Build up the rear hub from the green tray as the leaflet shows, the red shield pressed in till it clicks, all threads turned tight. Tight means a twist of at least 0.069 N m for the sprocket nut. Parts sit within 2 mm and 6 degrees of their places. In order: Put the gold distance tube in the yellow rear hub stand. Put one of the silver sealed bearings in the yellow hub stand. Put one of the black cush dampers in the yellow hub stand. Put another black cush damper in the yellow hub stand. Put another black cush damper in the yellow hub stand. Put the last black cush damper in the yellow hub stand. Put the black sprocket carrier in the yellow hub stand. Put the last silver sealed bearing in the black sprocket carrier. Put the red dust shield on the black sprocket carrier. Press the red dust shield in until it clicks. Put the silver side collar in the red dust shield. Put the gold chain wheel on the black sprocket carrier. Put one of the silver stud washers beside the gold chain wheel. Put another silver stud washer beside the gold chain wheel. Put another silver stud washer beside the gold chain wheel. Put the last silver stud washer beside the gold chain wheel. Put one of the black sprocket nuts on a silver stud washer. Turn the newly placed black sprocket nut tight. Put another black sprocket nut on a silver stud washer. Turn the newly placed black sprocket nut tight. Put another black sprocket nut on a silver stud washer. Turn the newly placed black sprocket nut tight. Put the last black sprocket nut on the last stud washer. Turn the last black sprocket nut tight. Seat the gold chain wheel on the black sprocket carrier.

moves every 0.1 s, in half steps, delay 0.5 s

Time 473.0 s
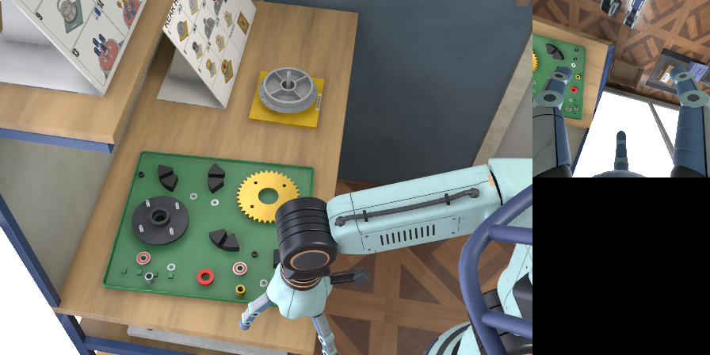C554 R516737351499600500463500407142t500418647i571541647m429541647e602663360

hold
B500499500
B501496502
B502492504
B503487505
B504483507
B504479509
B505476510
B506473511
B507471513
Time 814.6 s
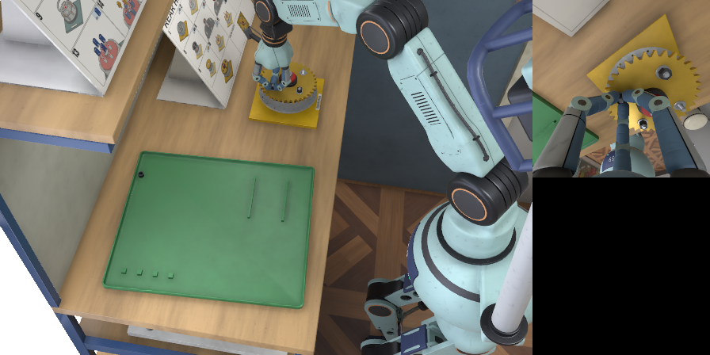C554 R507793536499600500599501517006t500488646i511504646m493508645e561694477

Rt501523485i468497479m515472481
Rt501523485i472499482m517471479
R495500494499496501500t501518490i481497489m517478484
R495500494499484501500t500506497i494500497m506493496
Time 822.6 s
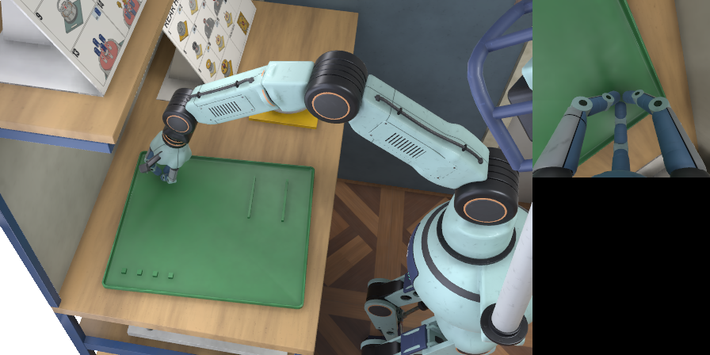C554 R441808475470595507464481591006t500489646i509506647m489505647e535709451

R500484500501486492500m495504500
R500472500504470483500
R501474501503448470500
R501484501501432459500
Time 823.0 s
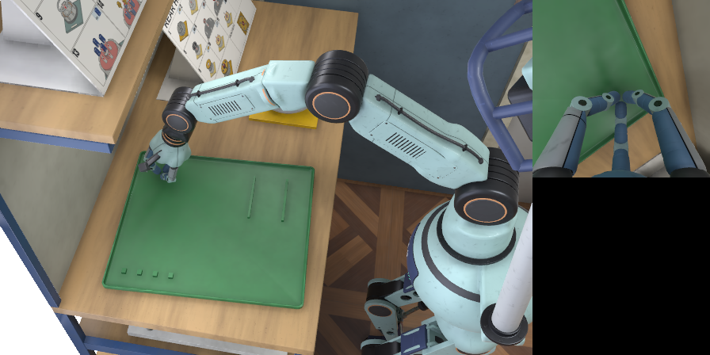C554 R441807475470595507464481591006t500489646i509506647m490505647e535708451

R501494501499442466500
R501500499496458477500
R501500499498478489500
hold
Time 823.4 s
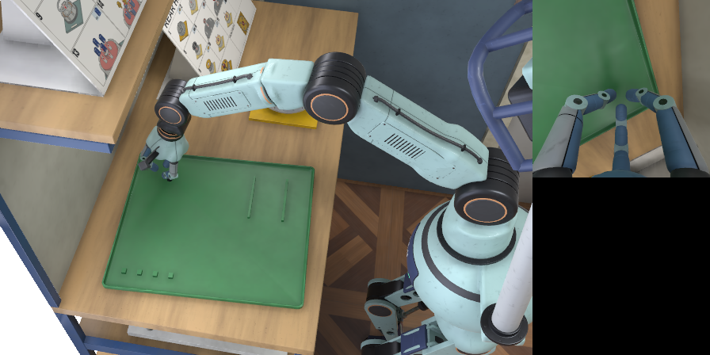C554 R441803475478597505447484583018t500483647i515508647m485509647e535710451

hold
hold
R500500500
hold
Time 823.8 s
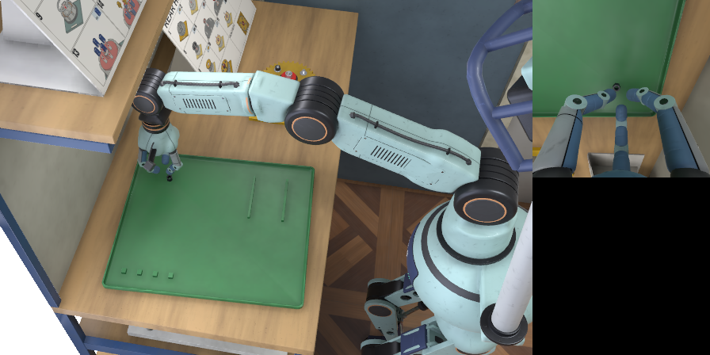C554 R442802474499600500418499557019t500482647i515509647m485509647e527727453

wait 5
R503504500500508500500
R504512499500518500500
R507522499499526499500
R509530498499530499500
R507532499500520500500
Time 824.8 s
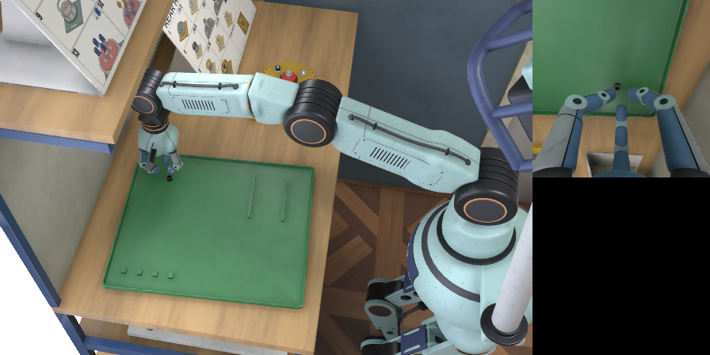C554 R442802474500600500417500556019t500482647i515509647m485509647e527729453

R501530499500510500500
R500524500
R499516501
R500508500
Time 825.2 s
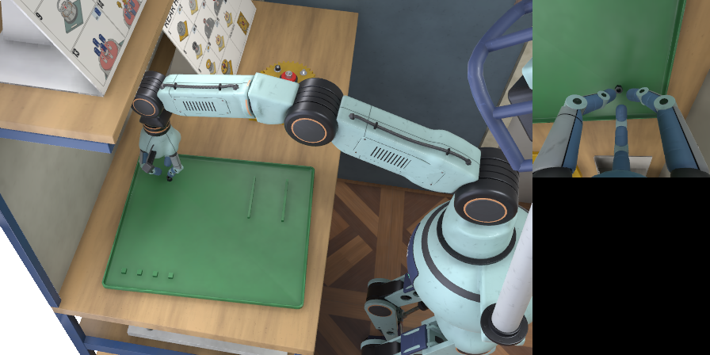C554 R443804474500600500425500566019t500482647i515509647m485509647e527729454

hold
Rm499500500
Rt500506500i496498500m504497500
hold
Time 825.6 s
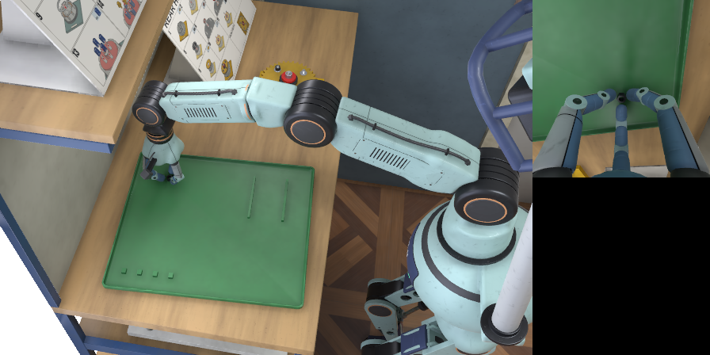C554 R444811474500600499432501573019t500482647i515509647m485509647e526730454

Rt500506500i496498500
Rt500506500i495497500m505497500
Rt500502499i498499499m502499499
Rt500505497i494497496m506496496
Rt500508495i490494494m510494494
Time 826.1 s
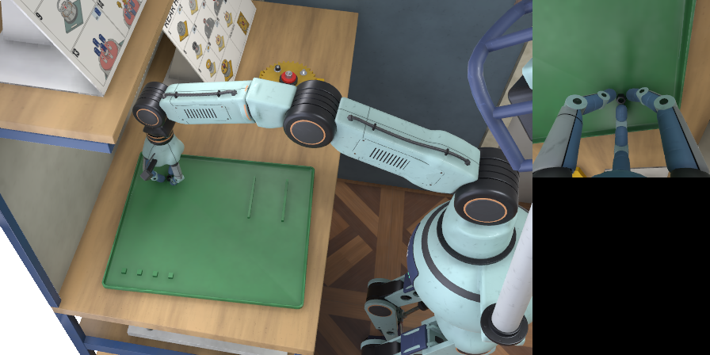C554 R444812474500600500432501573018t500483647i515508647m485509647e526730454

Rt500509495i489493493m512493493
hold
hold
R509484508500490500500i490494494m511494494
R523462520500476500500
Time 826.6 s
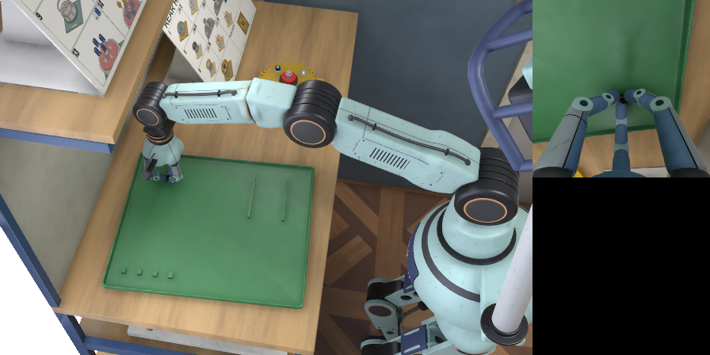C554 R444811474500600499432501573010t500488647i512507647m488507647e526730454

R540428536500458500500
R560404553500440500500
R581398570500426500500
R591410579500418500500
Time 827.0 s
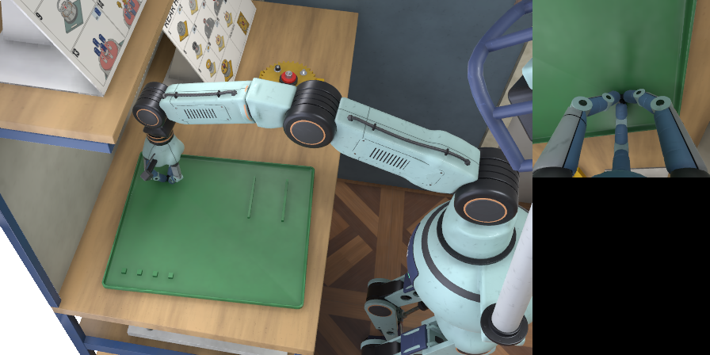C554 R444812474500600499432501573008t500489646i511506646m489507646e526730454

R597438585499414499500
R597468585499416499500
R598488587500414500500
R598496587500414500500
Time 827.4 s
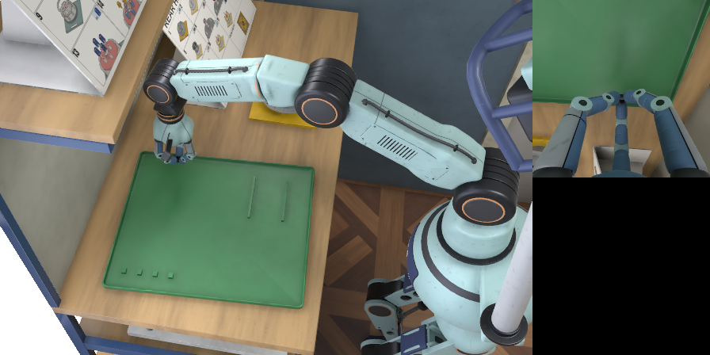C554 R453797482500600500413500549008t500489646i511506646m489507646e533714456

R598500587501412499500
R597502585501414499500
R595500584500414497500
R598500587501412499500
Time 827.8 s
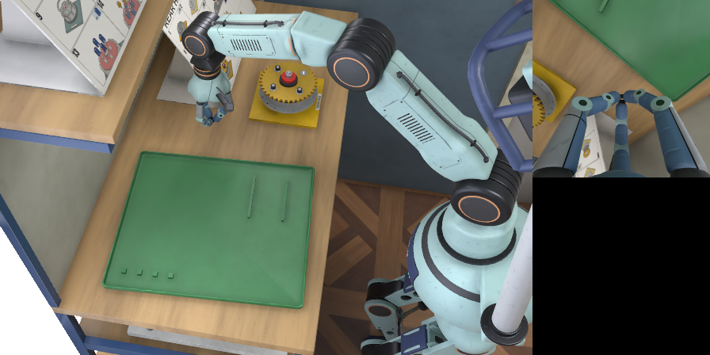C554 R473784501499600500401499488008t500489646i511506646m489507646e548697462

R597500585500414500500
R593500581500416500500
R582500572501422499500
R569500559501430499500i489495495m510493494
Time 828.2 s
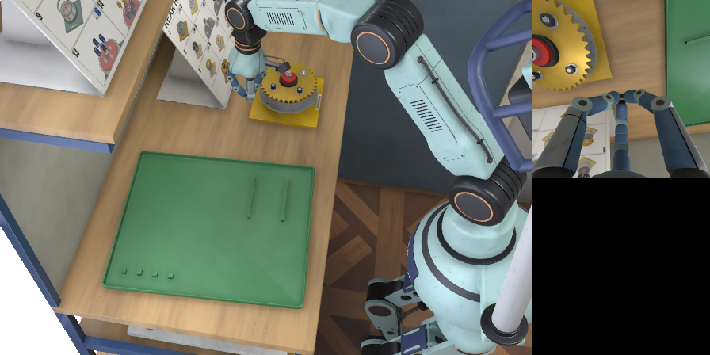C554 R494783520499600500429499430008t500489646i511506646m489507646e558691469

R547500541501448499500
R527502524500470500500
R512512511500486500500
R503524503
